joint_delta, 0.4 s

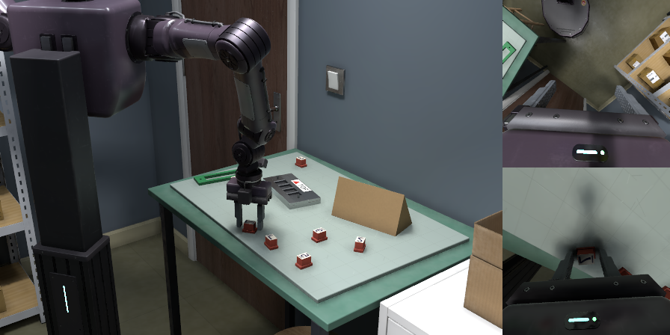R joints 76 125 -139 125 -32 -22 -106, 83 -426 35, 0 0 -100, -2 -100 0, 48. L joints -9 135 31 129 -69 43 153, 364 253 408, 0 0 -100, 0 100 0, 110. Torso joints 920. Base. Camera -1292 -891 797, 88 29 -38, 31 -95 -2

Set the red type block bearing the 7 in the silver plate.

R499501501500499501500462 B500500500
